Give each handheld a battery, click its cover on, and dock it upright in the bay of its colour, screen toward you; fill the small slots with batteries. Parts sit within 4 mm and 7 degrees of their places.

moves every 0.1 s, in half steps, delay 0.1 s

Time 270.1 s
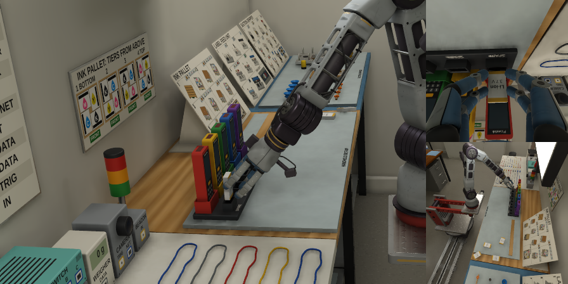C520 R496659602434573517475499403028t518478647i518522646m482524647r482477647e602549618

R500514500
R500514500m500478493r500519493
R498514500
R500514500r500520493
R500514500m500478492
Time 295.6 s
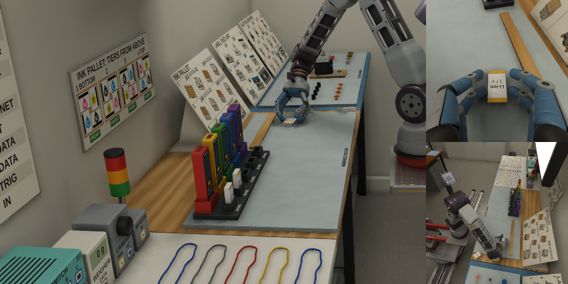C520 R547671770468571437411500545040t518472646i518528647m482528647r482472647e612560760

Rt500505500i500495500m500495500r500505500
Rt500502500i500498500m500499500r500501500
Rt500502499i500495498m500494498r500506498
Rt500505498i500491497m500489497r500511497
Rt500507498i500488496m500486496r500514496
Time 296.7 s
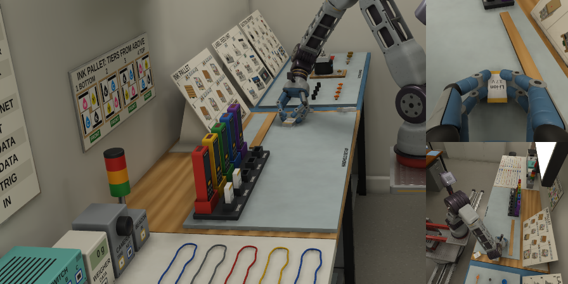C520 R547671770468571437411500545020t518481645i518516645m482524647r482476647e612560760

Rm500496500r500504500
R500496500m500495500r500505500
R500498500
Rm500494499r500506499
hold
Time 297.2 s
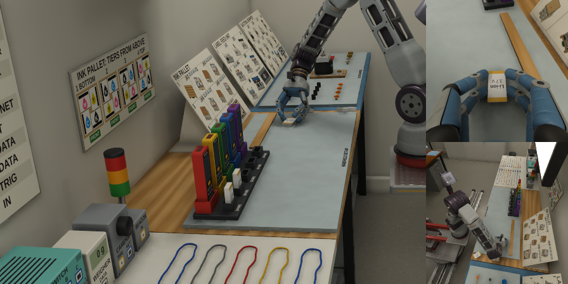C520 R547671770468571437411500545028t518478646i518522646m482525648r482475648e612560760

Rm500493498r500507498
hold
R500492500r500508498
R500480500m500492497
R499462492506492497500r500509497
R494446476517478492500
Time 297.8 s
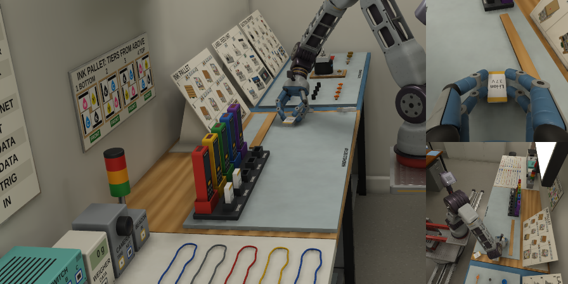C520 R547668770468571437411500545028t518478646i518522646m482524647r482476648e614558758

R485438445533462489500m500491497
R473444410545446488500r500509497
R464454381551440489500m500490497r500510497
R461464369552440495500m500490497
R461470367550442501500m500489497
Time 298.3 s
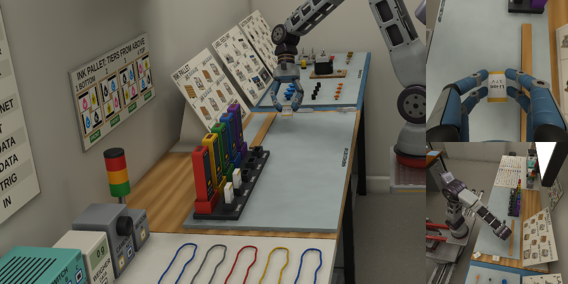C520 R541656751497591458400500507028t518478646i518522646m482524647r482476647e617552737

R461478367549444505500r500511497
R461482365545446510500
R463484365544448514500m500488497
R463488365540448518500r500512496
R463490365538448522500
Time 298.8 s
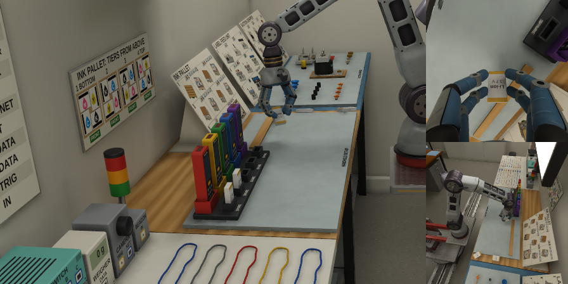C520 R532651719500600499408500460028t518478646i518522646m482524647r482476647e618550720

R463494367535448525500m500487497r500513496
R465494367533450527500
R463498369531452531500
R463500369527452534500m500486496
R464504371523450534500r500513496
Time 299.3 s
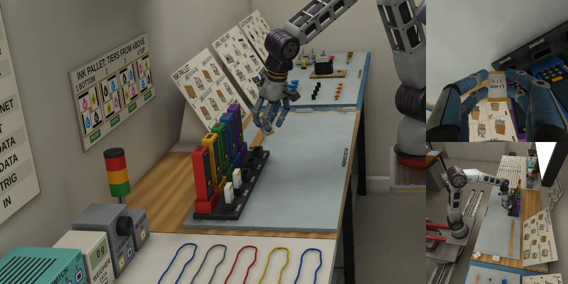C520 R522649686472593524435500424028t518478646i518522646m482524647r482476647e617552707

R462508371522450536500m500485495r500514496
R460514375518452538500
R461520383514456537500
R465524403509466529500m500484495r500515496
R469530429504482516500
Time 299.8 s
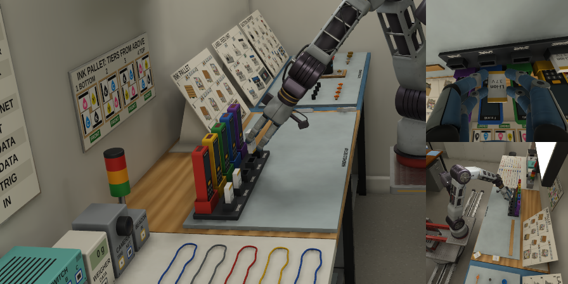C520 R511652654437576519470500405028t518478646i518522646m482524647r482476647e613557693

R476528458
R486522481m500484495r500516496
R494512497
Rm500483494r500516495
Rr500517495
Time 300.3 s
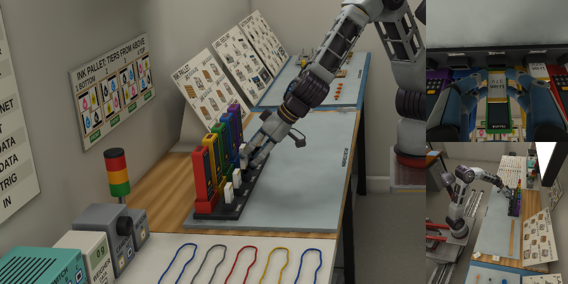C520 R507657646433573517475499403028t518478646i518522646m482524647r482476647e608560688

hold
Rm500482494
Rr500517494
Rr500518494
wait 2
R500502500502498500500m500481494r500518493
R500504498r500519493
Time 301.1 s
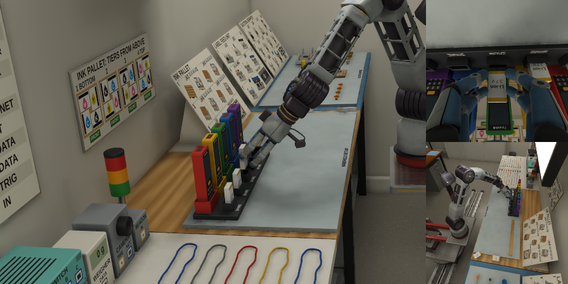C520 R507657646433573517475499403028t518478646i518522646m482523647r482476647e608560688

R500508498
R500508498
R500510500m500480493r500519493
R500510500
R500512500r500520493
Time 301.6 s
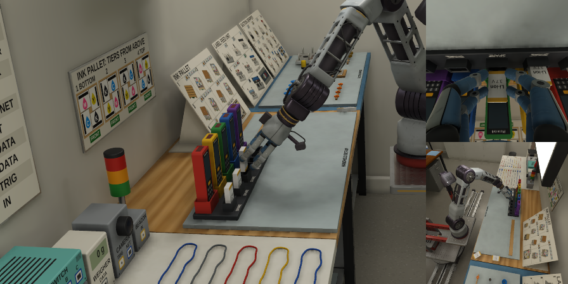C520 R507659646433573517475500403028t518478646i518522646m482524647r482477647e608561687

R500514498m500479493
R500514498
R500512500
R498512500
R498514500r500521492
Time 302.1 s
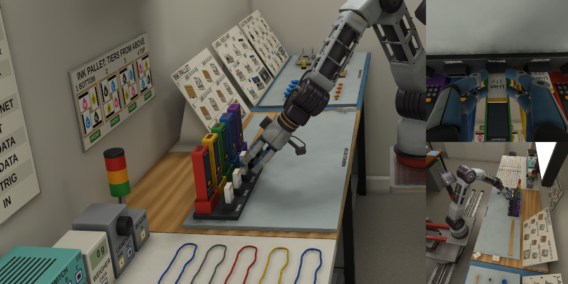C520 R507663646433573517476500403028t518478646i518522646m482524647r482477647e606562686

R498514500m500478492
R500514502
R500512500
R500508500m500477492
Rr500522492
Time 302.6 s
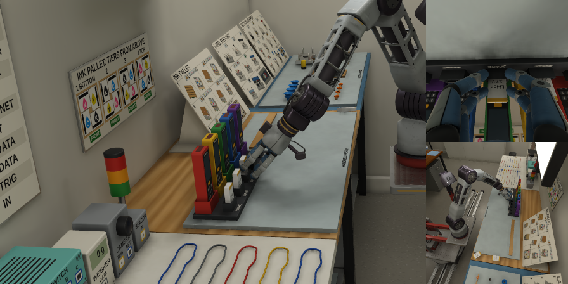C520 R506666646433573517475500403028t518478646i518522646m482524647r482477647e605563685

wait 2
Rt500496500i500505500m500481493r500518493
Rt500492500i500508500m500485494r500514494
Rt500490500i500511500m500490495r500509495
Rt500492500i500509500m500493495r500506495
Rt500495500m500495496r500505496
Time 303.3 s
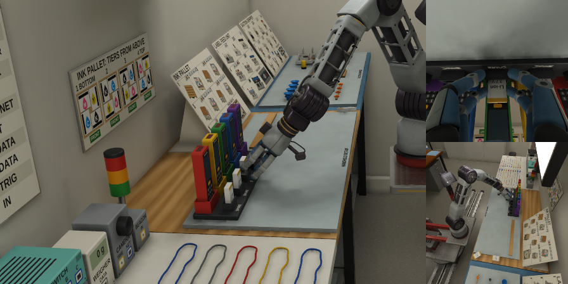C520 R506666646433573517475500403045t518470646i518530647m482524646r482476645e605563685

Rm500497497r500503497
Rm500498499r500502499
Rm500500501r500500501
Rm500502501r500499501
Rm500503501r500497501
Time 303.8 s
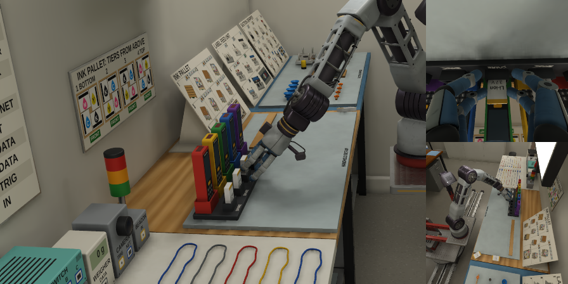C520 R506666646433573517475500403052t518466646i518534647m482525644r482474644e605563685

R502492500m500505501r500496501
R502480500m500507502r500494502
R502464502t500503500i500497500m500503501r500497501
R504454504i500495499m500496500r500504500
R512450523497498490500t500501500i500499500m500500501r500500501
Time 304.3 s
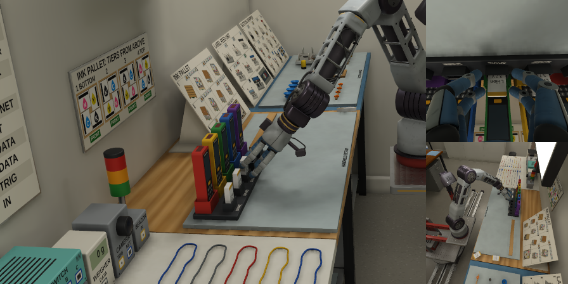C520 R507661646433573517475500403050t518467646i518533647m482531646r482469646e608561687

R523454554492496477500t500501500i500498500m500499500r500501500
R533462591485494465500i500500501m500503501r500497501
R539472617482492460500
R542480629482492460500
R543486633482494460500
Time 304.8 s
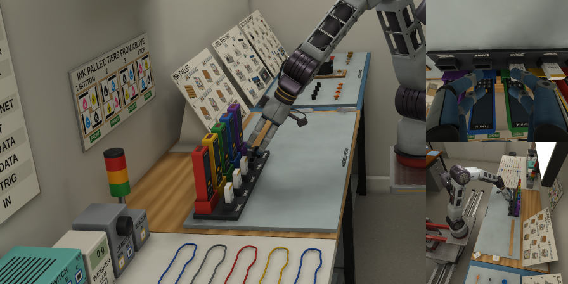C520 R514652665452587506480495402046t518469646i518531647m482531647r482469647e618552706

R541490633484494461500
R539494635484494461500
R539496637484492463500
R539498637484494463500
R539500637487494465500
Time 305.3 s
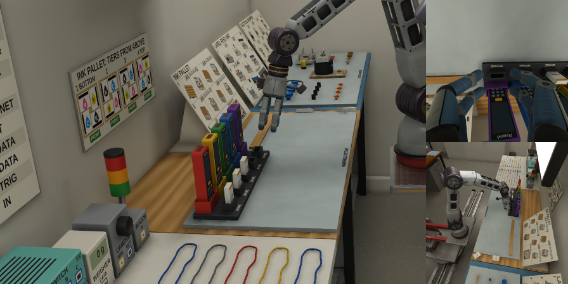C520 R525650698481598490483487402046t518469646i518531647m482531647r482469647e623549720

R539504637486494463500
R539504637487494465500
R537506637487494465500
R539508637489494465500
R539510639488494463500
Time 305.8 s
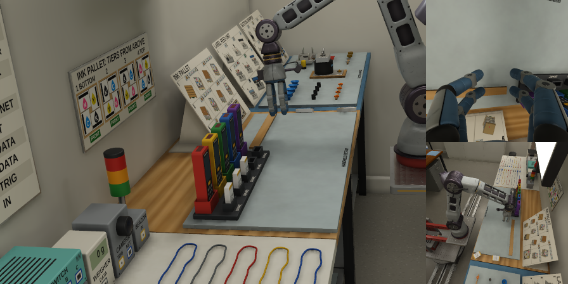C520 R536650731510597477483479404046t518469646i518531647m482531647r482469647e614552730

R539510639489494465500
R539514639487494465500
R541516637487494465500
R541518637489494465500
R541518637489494465500
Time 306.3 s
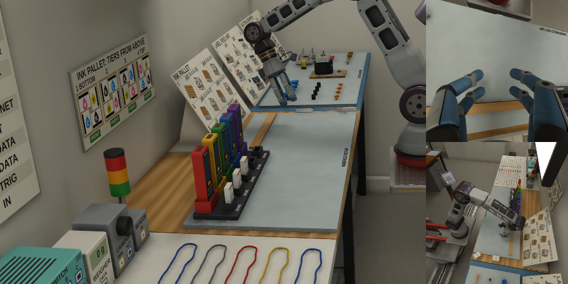C520 R547652765537587467481472406046t518469646i518531647m482531647r482469647e600561748

R541522637489494465500
R543530635489494467500
R544536626489494469500
R540540607492494475500
R536542579
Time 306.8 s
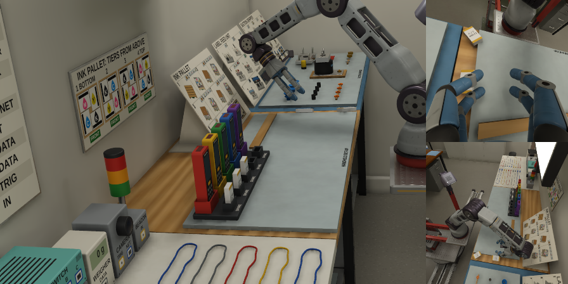C520 R558658797559570460477467408046t518469646i518531647m482531647r482469647e588578770

R527536548
R516526521
R507516505
hold
hold
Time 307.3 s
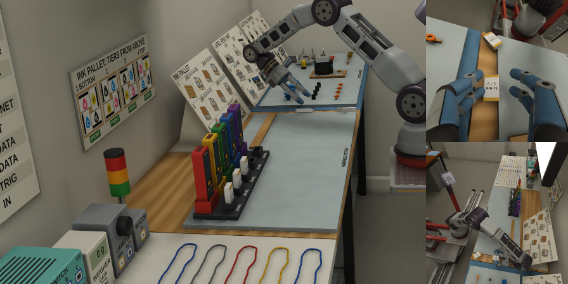C520 R563665805562567460477467408046t518469646i518531647m482531647r482469647e588581774

hold
hold
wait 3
R500506502
R500512502498500500500
R502520502496502500500
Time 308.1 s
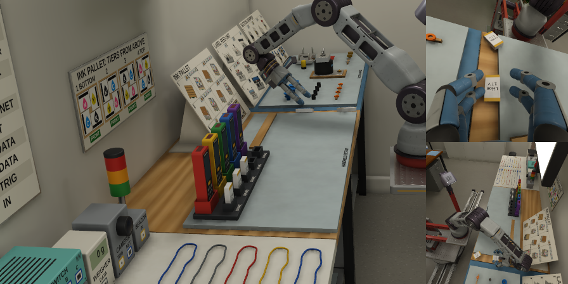C520 R563666805563567460477467408046t518469646i518531647m482531647r482469647e587582774

R502524502496502500500
R502526502
R500524502
R500520500
R500516500
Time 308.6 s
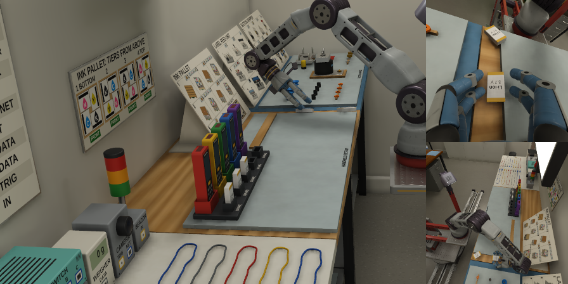C520 R563672806562566458476465409046t518469646i518531647m482531647r482469647e586584777

R500508500
Rr500499500
R500506498498500502500t500503500i500496499m500496499r500502500
Rt500504501i500494500m500494500r500504501
Rt500504500
Rt500505500i500495500m500495500r500503501
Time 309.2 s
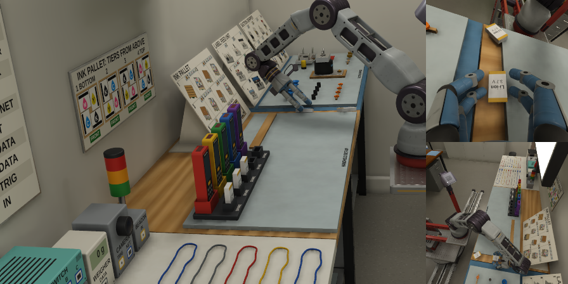C520 R563673806562567459476465409039t518472647i518527647m482527647r482474646e586584777

Rt500501500i500499500m500499500r500500501
Rt500504499i500494498m500494498r500505499
Rt500506498i500490497m500489497r500510498
Rt500508497i500488496m500486495r500512496
Rt500506498m500487496
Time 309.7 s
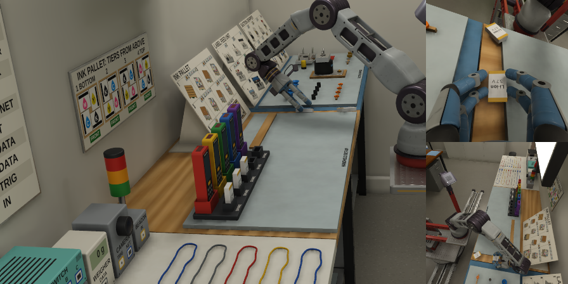C520 R563673806562567458476465409024t518479645i518518645m482525646r482476646e586584777

Rr500511497
hold
R498500500
R498498500
hold
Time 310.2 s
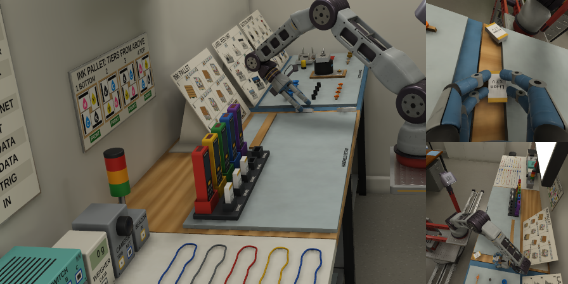C520 R563673806562567458476465409014t518483644i518512643m482524646r482476646e586585777

R500498500i500501500
hold
Rr500511497
hold
Ri500499500
R500496500
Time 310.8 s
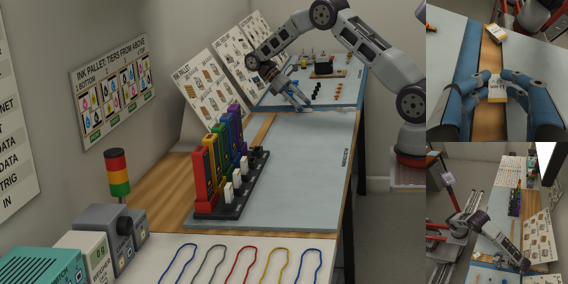C520 R563673806562567458476465409014t518483644i518513643m482524646r482476646e586584777

R500486500
R498472496
R486454481505502510500
R474442460510504521500i500501500
R465438427515506535500
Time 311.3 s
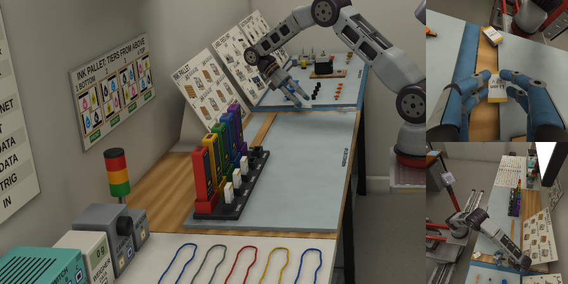C520 R561664802557572460478467408013t518483644i518512643m482524646r482476646e590578772

R460448397518508540500
R458456377520508544500
R458466371520510542500
R459472369518510542500i500499500
R459478369518508540500
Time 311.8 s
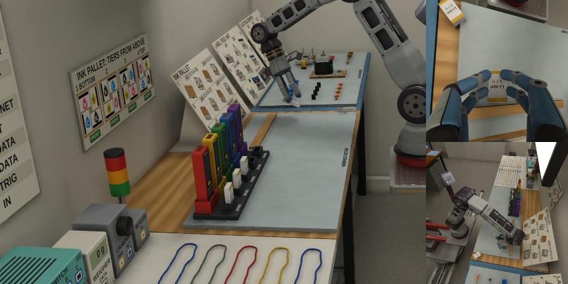C520 R549655774525592471482475405014t518483644i518513643m482524646r482476646e607557747

R461482369518508540500
R461484367516508539500
R463486367516508539500
R461490367516508539500i500501500
R463492367516508539500
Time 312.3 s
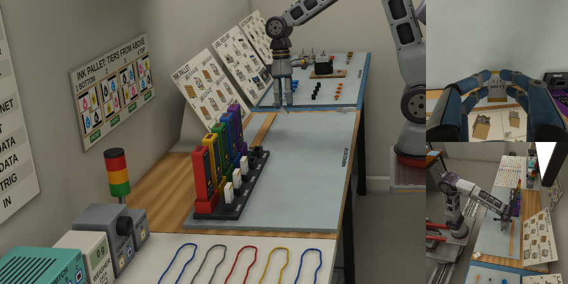C520 R538651741491599486482484403013t518483644i518512643m482524646r482476646e627549728

R461492367516508537500t500499500i500501501
R461494365516506537500
R461498367516506537500t500500501
R462500371516506537500t500501500i500499500
R462502375515506535500
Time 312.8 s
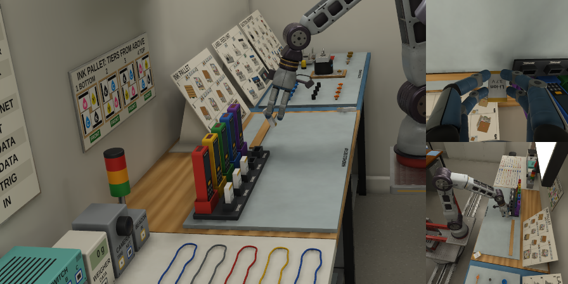C520 R528650709461592501480493402015t518483644i518513644m482524646r482476646e635547721

R462504379513506533500t500495502i500509503m500498501r500502501
R462506381513506533500
R461510383513506533500m500497501r500503501
R458516381513506533500m500496500r500504500
R460522395508504525500m500495499r500505499
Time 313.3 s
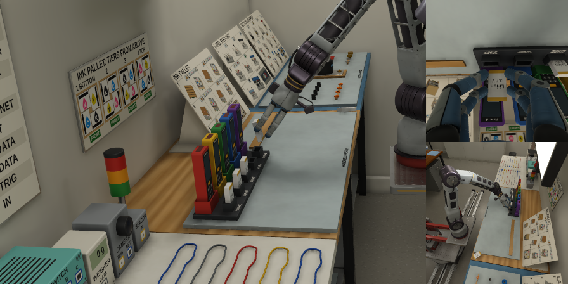C520 R518652679438577515476500403028t518478646i518521646m482525648r482475648e624550709

R466526421503502514500
R476526454m500494498r500506498
R486520479
R493512495m500493498r500506498
Rr500507498
